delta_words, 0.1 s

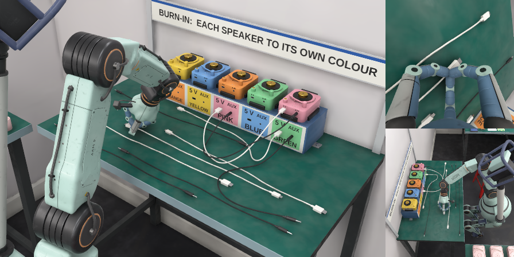R -183 817 1266, -41 86 32, 21 -25 94, 1, tips 0 -10 132, 6 3 130, -8 5 131. Base. Camera 828, 0 54 84, 100 -1 0

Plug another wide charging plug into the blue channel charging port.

R right 2 up 18 near 2 tipaway 0 close 1t500503498i499499499m503497497 B500500500
